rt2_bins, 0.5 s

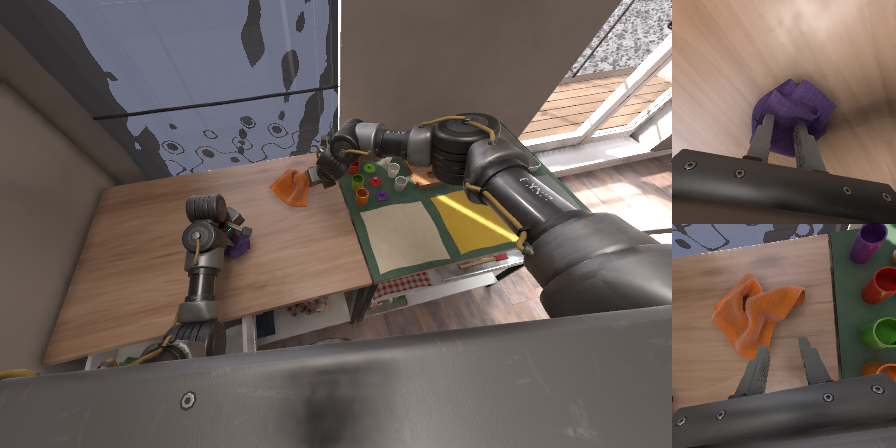R 686 -8 834, 51 20 -84, 32 -95 -3, 37. L 534 284 748, 15 4 -99, -78 62 -9, 26. Base. Head -6 57. Camera 119 -7 1436, 54 -5 -84, -10 -99 0

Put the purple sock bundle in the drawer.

0 128 128 128 128 128 128 168 89 136 128 120 140 169 195 128 128 128 128 128
